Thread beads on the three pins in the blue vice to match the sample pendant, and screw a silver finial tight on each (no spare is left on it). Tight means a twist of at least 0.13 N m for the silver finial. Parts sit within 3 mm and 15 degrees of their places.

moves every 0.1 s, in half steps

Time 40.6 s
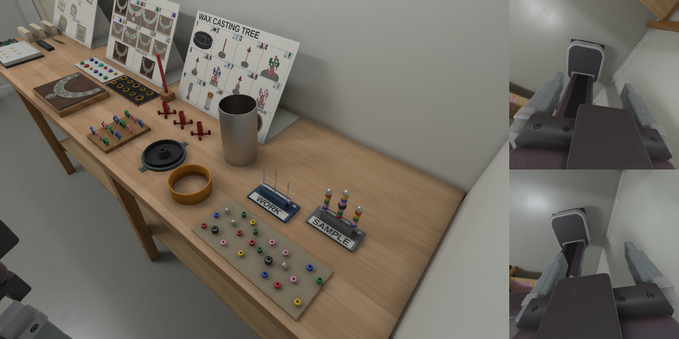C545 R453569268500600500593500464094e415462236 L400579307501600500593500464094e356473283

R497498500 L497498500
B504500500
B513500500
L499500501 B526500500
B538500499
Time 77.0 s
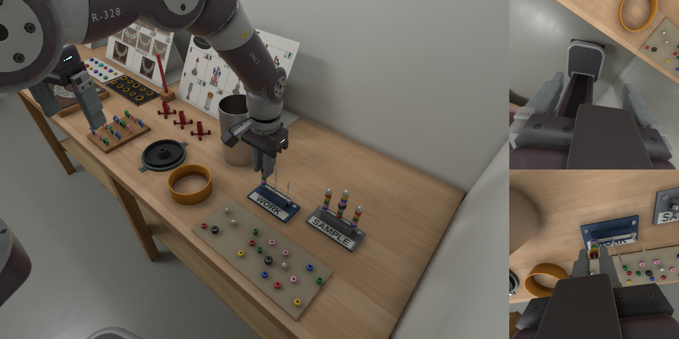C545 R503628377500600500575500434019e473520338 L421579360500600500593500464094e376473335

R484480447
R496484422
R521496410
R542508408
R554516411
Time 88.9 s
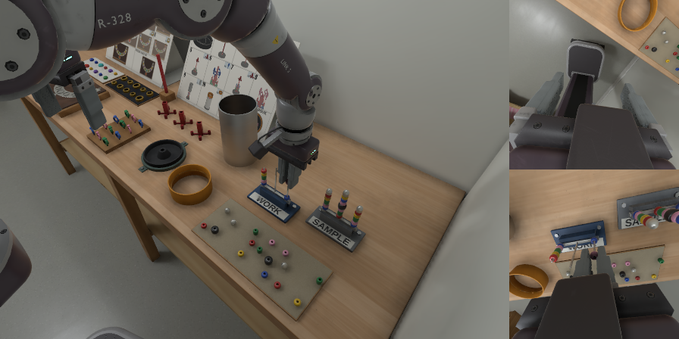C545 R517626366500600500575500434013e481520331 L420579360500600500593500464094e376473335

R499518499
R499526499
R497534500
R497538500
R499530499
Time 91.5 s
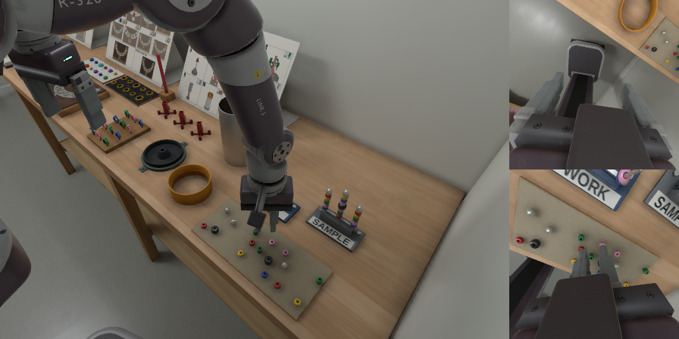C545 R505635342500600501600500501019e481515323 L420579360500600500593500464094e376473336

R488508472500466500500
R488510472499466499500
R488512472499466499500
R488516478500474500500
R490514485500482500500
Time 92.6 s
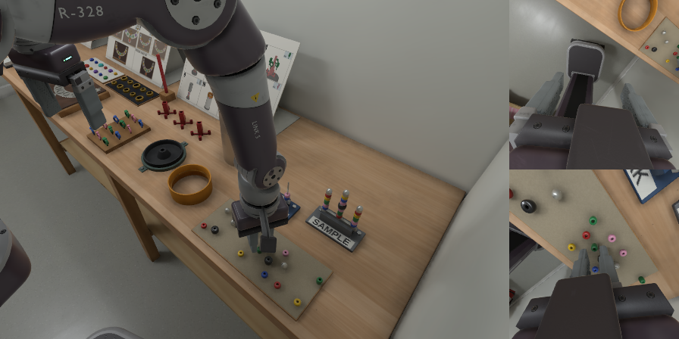C545 R502640335500600500595500532019e483517320 L420579360501600500593500464094e376473336

R500520500
R500524500
R497520500
R497514500
R499508499
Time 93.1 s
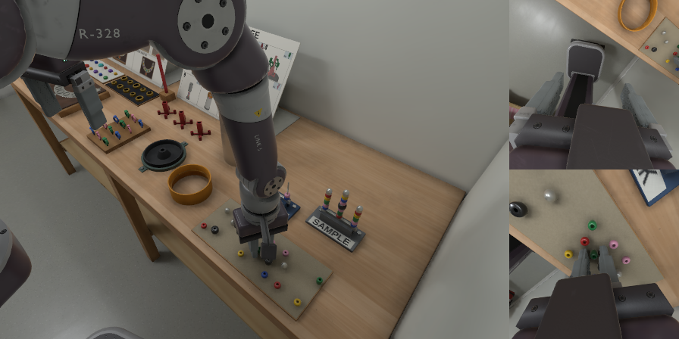C545 R502646335500600500595500532019e484523321 L421579360500600500593500464094e376473336

hold
hold
R497498500500500500490
hold
hold
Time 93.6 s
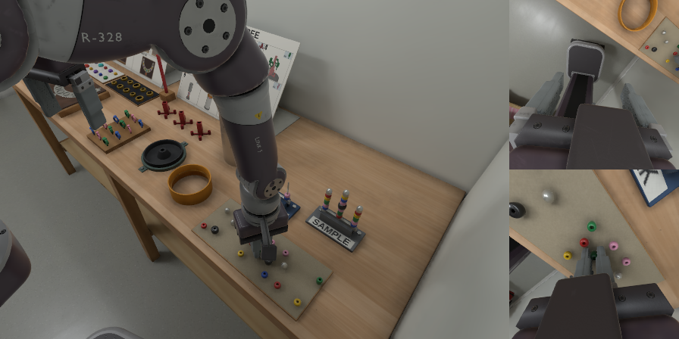C545 R502647335500600500595500532011e484523321 L420579360500600500593500464094e376473336

hold
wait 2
R497482497
R497466500500502500500
R499456504500512500500
R500452506500524500500
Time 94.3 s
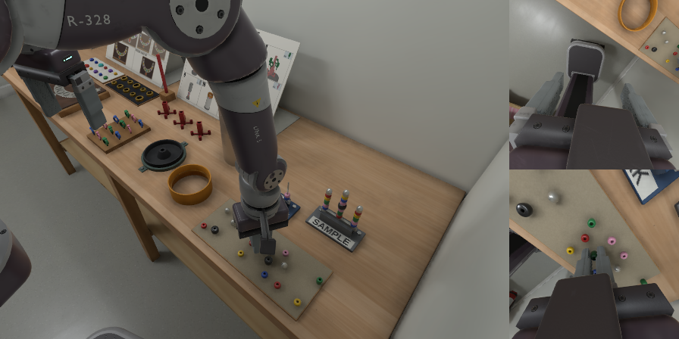C545 R502642335500600500595500530011e483518321 L420579360500600500593500464094e376473336

R503454511500532500500
R503456517500534500500
R505460521500534500500
R508462527500536500500
R509464528499536501500
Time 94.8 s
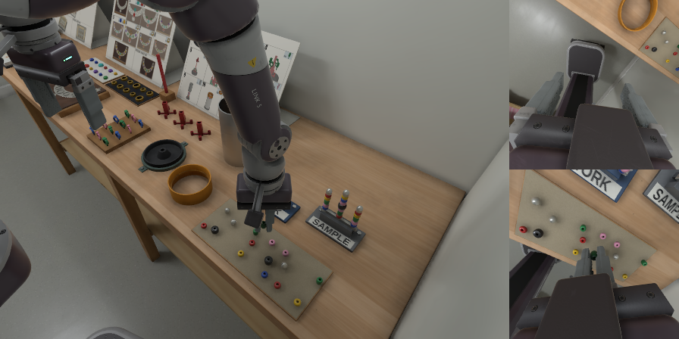C545 R504630341500600500600500496011e480510321 L420579360500600500593500464094e376473336

R511466532500534500500
R512472534500534500500
R514474535500536500500
R515478536500534500500
R517480538500534500500
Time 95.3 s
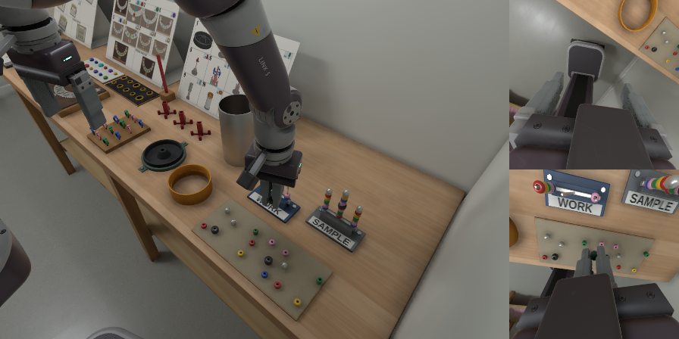C545 R508622350500600500593500463011e478508324 L420579360501600500593500464094e376473335

R518484539500534500500
R520486538501534499500
R524490539501534499500
R524494539501530499500
R522496535500516500500
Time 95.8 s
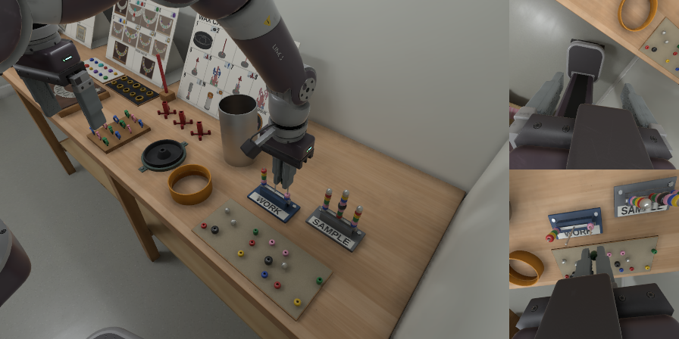C545 R515619361500600500577500436011e479512328 L420579360501600500593500464094e376473335

R519498526
R510500515501500499500
hold
hold
R497496497
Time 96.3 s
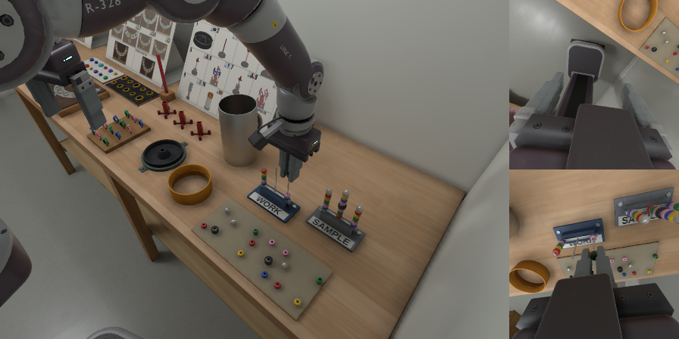C545 R517620365500600500576500434011e480515330 L420579360501600500593500464094e376473335

hold
hold
R497506500
R497516500
R497518500
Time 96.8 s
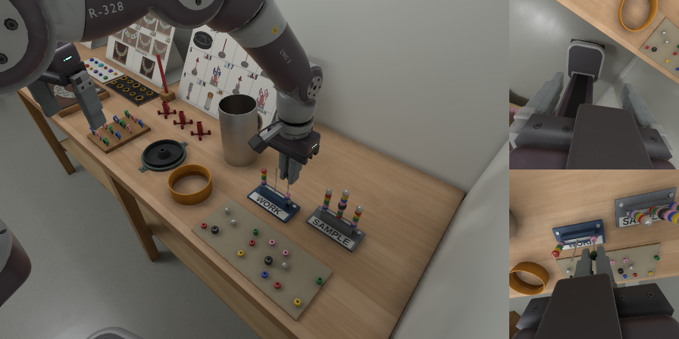C545 R517622366500600500576500435011e480517330 L420579360501600500593500464094e376473335

R497516497
R499514499
R499516499
R499526499
R499534499
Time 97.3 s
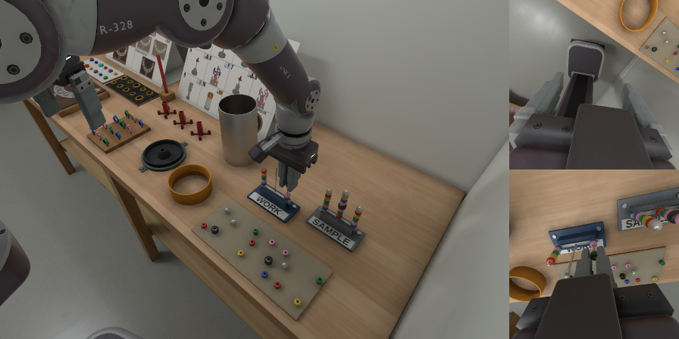C545 R517629365500600500576500435011e481522331 L420579360501600500593500464094e376473335

R499534499
R497526500501500499506
R497512500
hold
hold
hold
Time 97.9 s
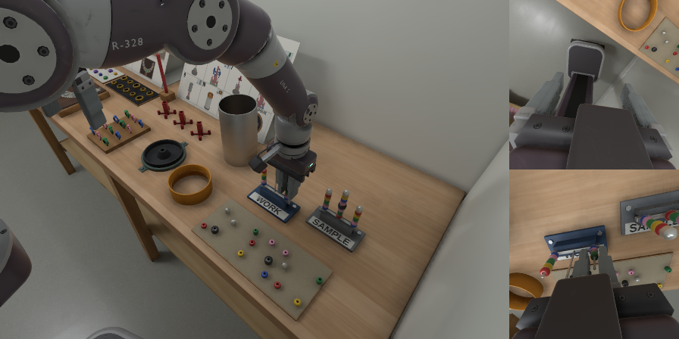C545 R517634366500600500576500434017e482526332 L420579360500600500593500464094e376473335

R488490489
R481484474
R474482448
R474480426499500501503
R486490410
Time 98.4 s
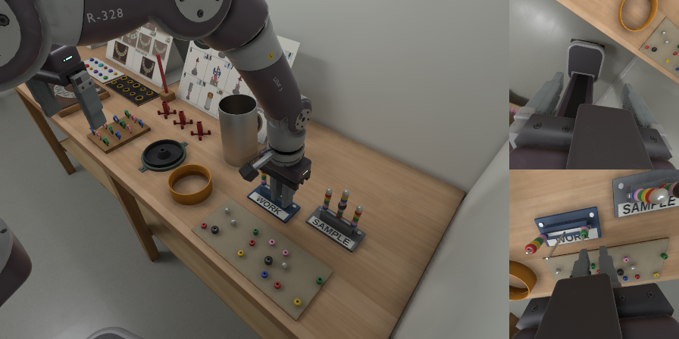C545 R514631358501600500576500434018e481517327 L420579360500600500593500464094e376473335

R501502400
R511508398
R515512399500500500500
R515514399
R514518401
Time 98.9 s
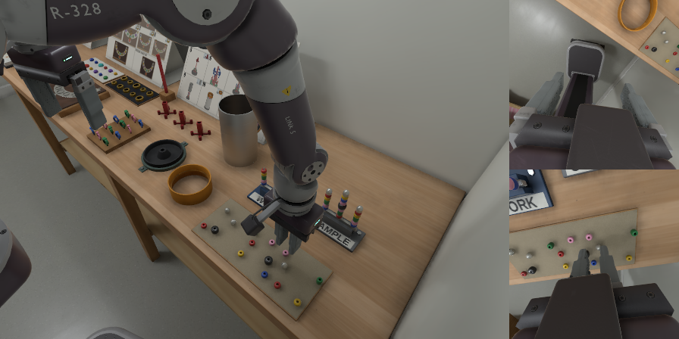C545 R517633328500600501576500434020e488514312 L421579360500600500593500464094e376473336

R514522406
R513526413
R509524437
R504520463
R499510483
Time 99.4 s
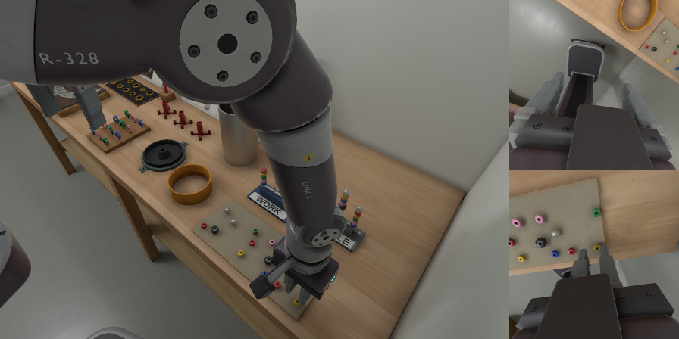C545 R520640309500600501575500434020e493518300 L421579359501600500593500464094e376473336

R497502494
hold
hold
R500510497
R501522496
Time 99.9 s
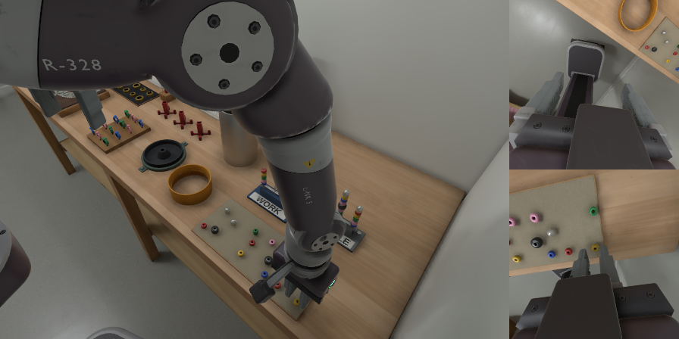C545 R520641308500600500576500434020e494520300 L420579360501600500593500464094e376473336

R498526496
R499522499
R496516499
R499508499
hold
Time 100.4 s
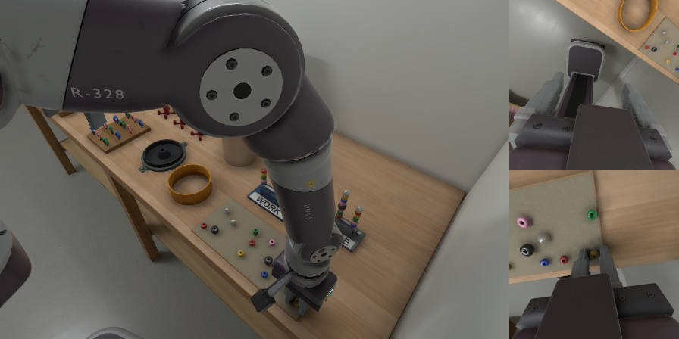C545 R520647308500600500575500434020e495525300 L420579360501600500593500464094e376473336

hold
R497498500500500500490
hold
hold
hold
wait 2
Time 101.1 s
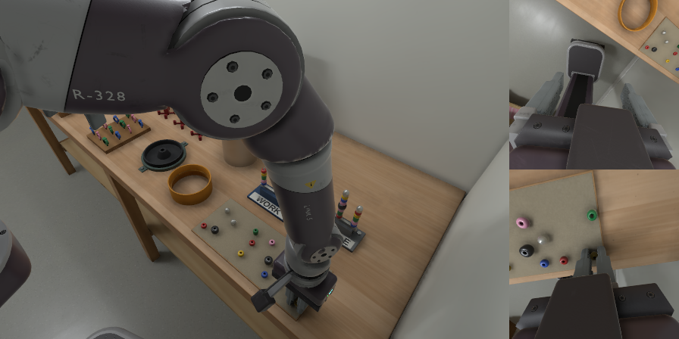C545 R520648308500600500575500434013e495525300 L420579360500600500593500464094e376473336

R497484497
R496466502
R492446517e493452513 Le501502501
R488434536
R486434558
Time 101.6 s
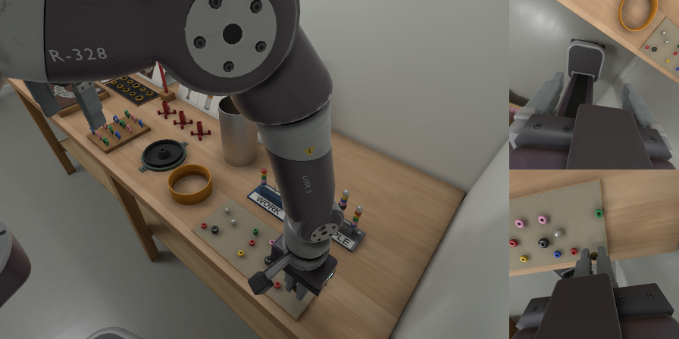C545 R519637312500600500575500434013e493515302 L420579359500600500593500464094e376473336

R484442576
R482452584
R483460588
R485466592
R488470595
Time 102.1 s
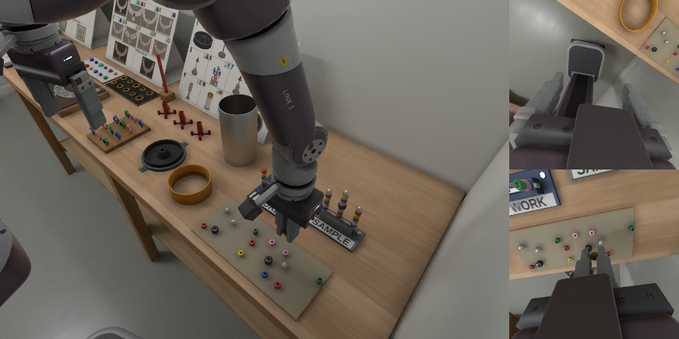C545 R515625335500600500575499434013e484507316 L420579360500600500593500464094e376473336

R490474595
R496478595
R506484593
R511492585
R515496563
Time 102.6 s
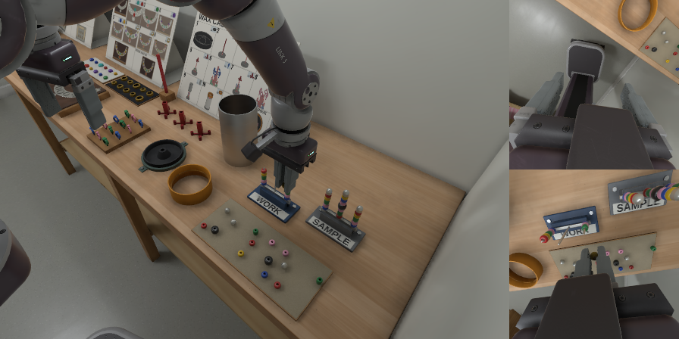C545 R515620360500600499576500434013e480512328 L420579360501600500593500464094e376473335

R515498536
R508500515
R500498503
hold
hold
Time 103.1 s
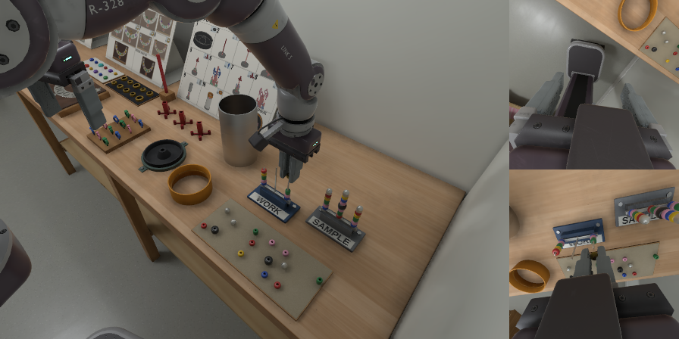C545 R517620365500600500576500435013e480515330 L420579359501600500593500464094e376473335

R497506500
R497516503
R497518503
R496516499
R497514497
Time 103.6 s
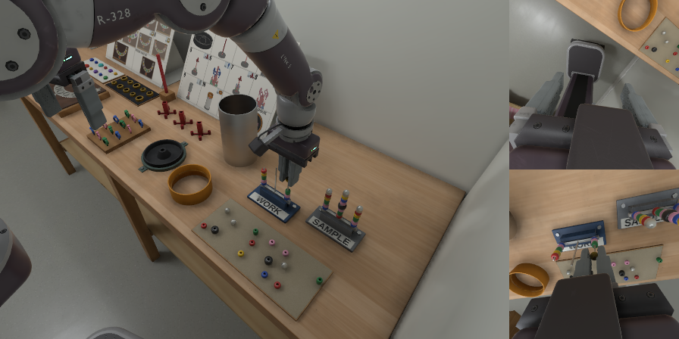C545 R517624366500600500576500435013e481518331 L421579360500600500593500464094e376473335

R497514497
R499516499
R497520500
R497518500
R497512500500500500506
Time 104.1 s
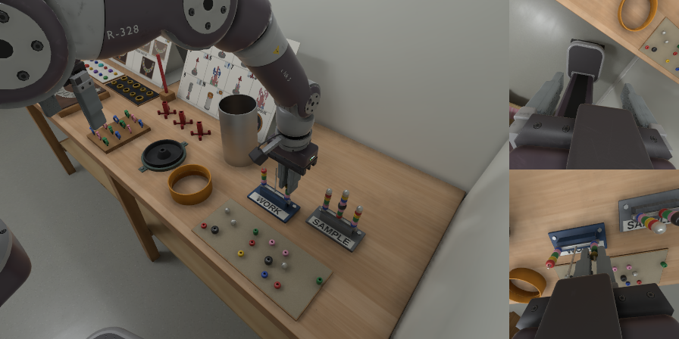C545 R517630366500600500576500435013e481523332 L420579360500600500593500464094e376473335

hold
hold
R497498497
hold
hold
hold
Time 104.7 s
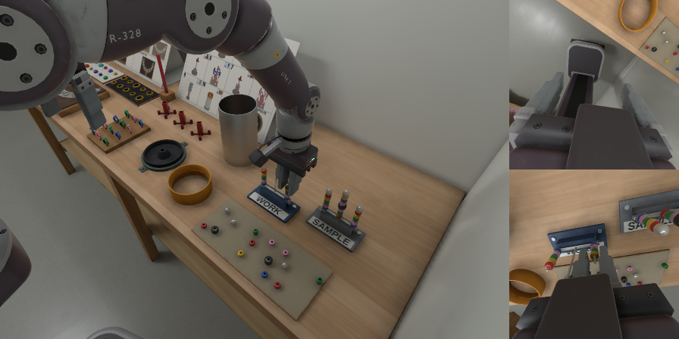C545 R517630366500600500576500435019e482524332 L420579360500600500593500464094e376473335

R487490488
R475484471
R468480443
R468484418
R476496400
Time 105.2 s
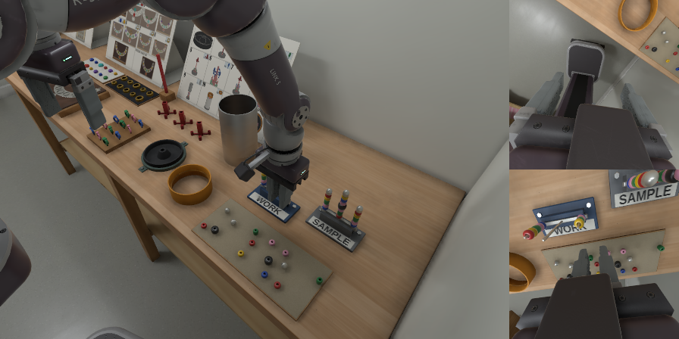C545 R511627352500600500576500435019e481514327 L420579360500600500593500464094e376473335

R488510393
R494520393
R497526395
R498534400
R498538408
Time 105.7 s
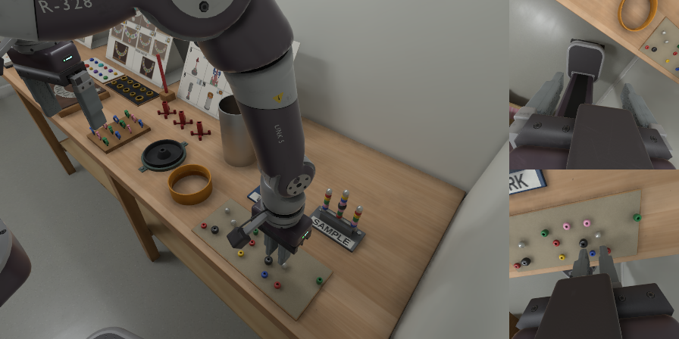C545 R511635323500600501576501434019e487512312 L420579360500600500593500464094e376473336

R498536435
R496530463
R497516483
hold
hold
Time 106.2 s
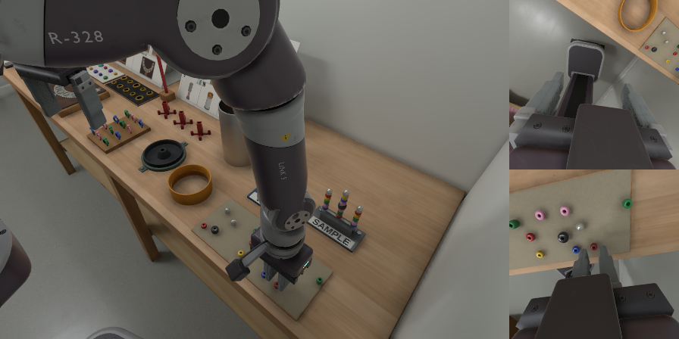C545 R511641316500600500575500434019e490517307 L420579360501600500593500464094e376473336

R497498500
R497500500
R499510499
R500520500
R500524500
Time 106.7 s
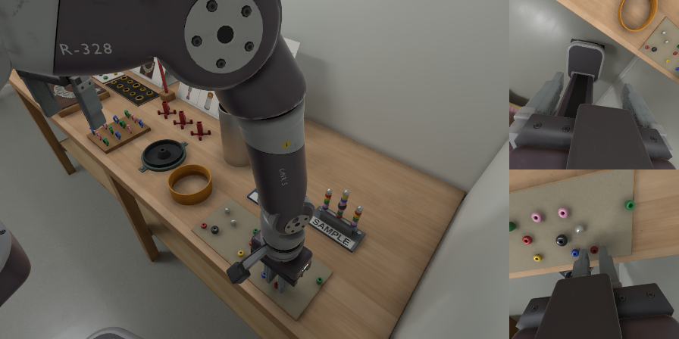C545 R511644316500600500576500434019e491519307 L420579360501600500593500464094e376473336

R497522500
R496514499
R497508500
R499504499
hold
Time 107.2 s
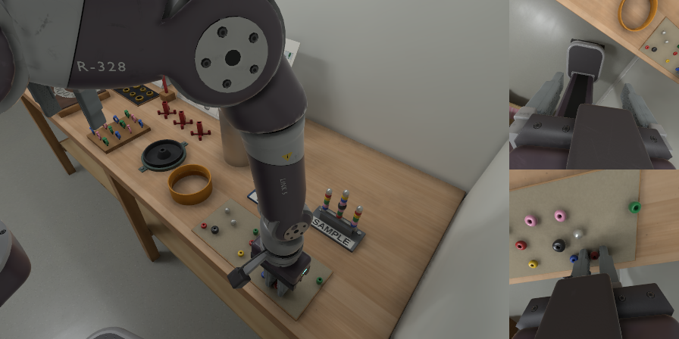C545 R511648316500600500576500434019e492523308 L420579360501600500593500464094e376473336

hold
R499496499501500499491
hold
R497498500500500500500
hold
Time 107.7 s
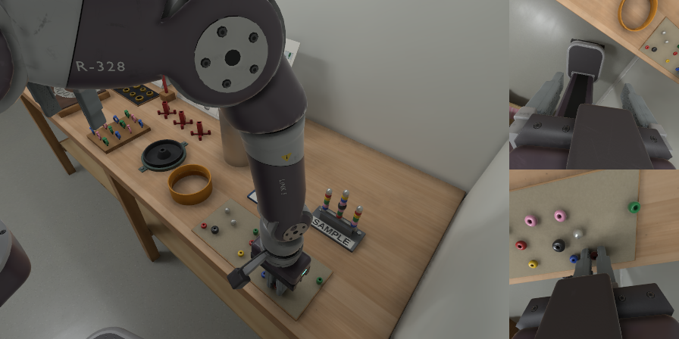C545 R511648316500600500575500434013e492523307 L420579360500600500593500464094e376473336

hold
hold
R499482499
R499464501
R495442517
R494426538
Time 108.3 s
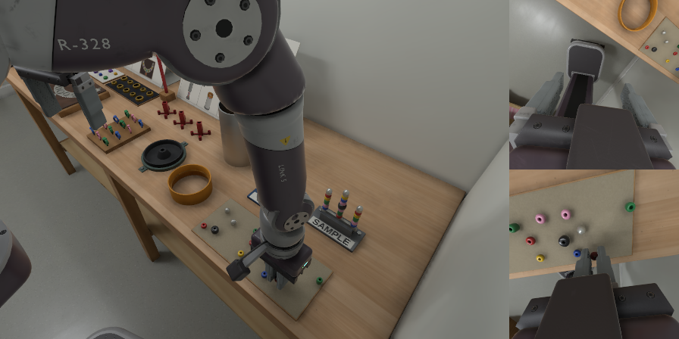C545 R511640318501600500575500434013e490517308 L421579359500600500593500464094e376473336

R495428561
R497438579
R499448589
R502458595
R505466597
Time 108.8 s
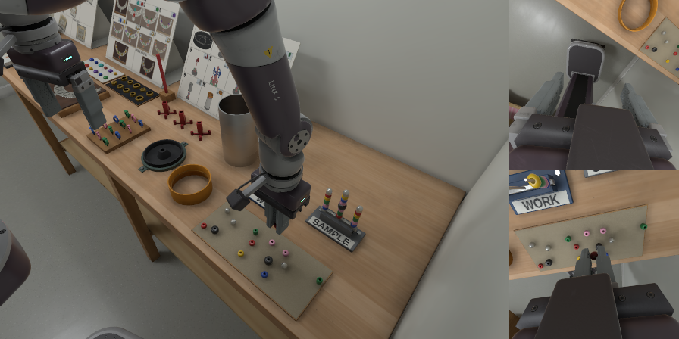C545 R511626337500600500575499434013e481507319 L420579360500600500593500464094e376473336

R510472597
R519478597
R524486588
R522494564
R518498539
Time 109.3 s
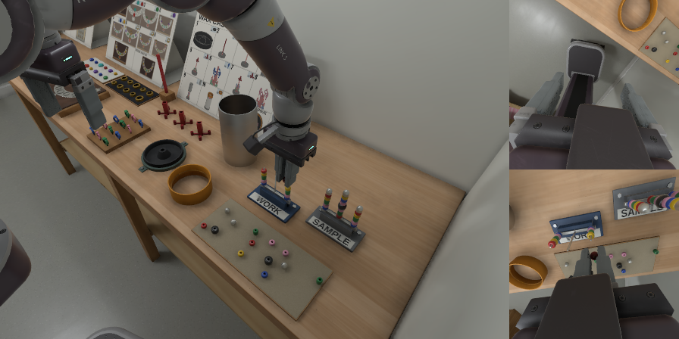C545 R516620363499600499576500434013e480514329 L420579360501600500593500464094e376473335

R510498518
hold
hold
hold
R499508499
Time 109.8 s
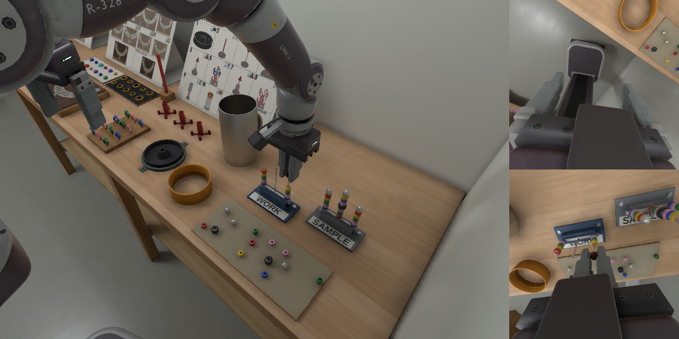C545 R517620366500600500576500435013e480515330 L420579359501600500593500464094e376473335

R499518499
R499518499
R499514499
R499514499
R496514499
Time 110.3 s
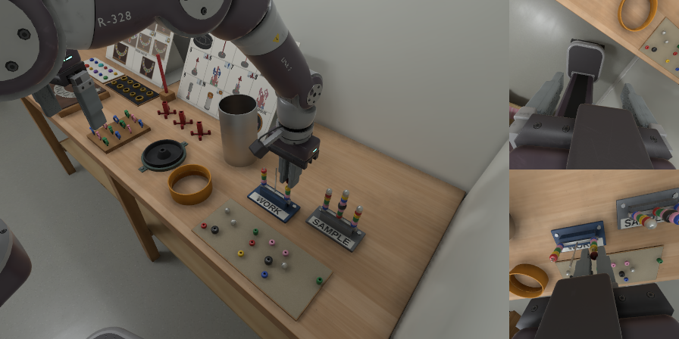C545 R518625366500600500576500435013e481519331 L420579360500600500593500464094e376473335

R496514499
R499514499500500500510
R499508499500500500506
hold
hold
